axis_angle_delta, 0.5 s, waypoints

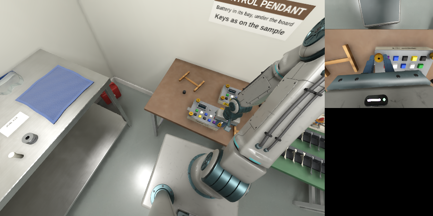R 357 -49 72, 0 1 -100, 3 100 1, 25. Base. Camera -16 172 785, 45 16 -88, 33 -94 0

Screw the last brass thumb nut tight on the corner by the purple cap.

position: -0.1 0.1 -0.6; gripper: 1.9
base: 0.0 0.0 0.0
